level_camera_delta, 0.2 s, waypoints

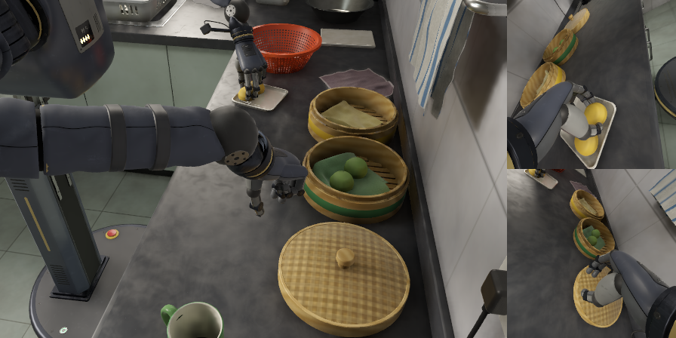R 29 497 527, 0 100 0, 67 0 74, 33, tips 15 23 124, 24 70 125, 7 71 125, -10 40 66, -21 39 60. L -17 616 1123, 0 100 0, -39 0 92, 42, tips 15 -17 124, 23 -74 125, 6 -74 125, -10 -40 62, -21 -40 56. Base. Camera 648, 0 63 78, 100 0 0

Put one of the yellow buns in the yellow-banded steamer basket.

R500500500500500500501t500500500i500500500m500500500l500500500 L500465500500500500485t500494500i500503500m500503500r499499499l500499499 B500500500
